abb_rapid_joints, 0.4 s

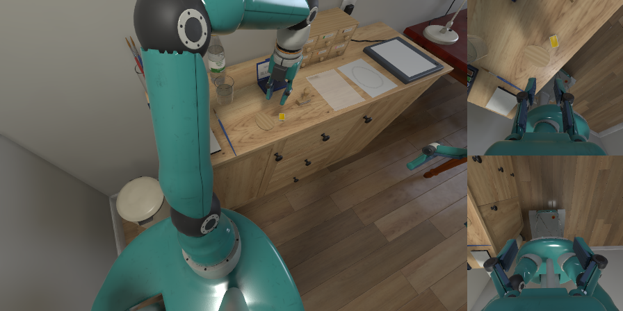R joints -41 33 64 -15 97 41, 439 18 1094, 0 0 -100, 0 -100 0, 96. L joints 21 7 96 -20 71 21, 397 418 971, -1 0 -100, 59 -81 0, 34. Torso joints 447. Camera 89 60 1407, 21 45 -87, 91 -42 0
T_ROB_R: MoveAbsJ [-40.7,32.8,63.6,-15.2,96.7,40.7], vmax, fine, tool0;
T_ROB_R: g_MoveTo 96.0;
T_ROB_L: MoveAbsJ [20.5,6.9,96.0,-19.9,71.4,21.2], vmax, fine, tool0;
T_ROB_L: g_MoveTo 33.6;
Set_torso [447.5];

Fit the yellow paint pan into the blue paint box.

T_ROB_R: MoveAbsJ [-40.7,32.8,63.6,-15.1,96.8,40.7], vmax, fine, tool0;
T_ROB_L: MoveAbsJ [22.7,19.8,90.4,-20.8,63.5,41.3], vmax, fine, tool0;
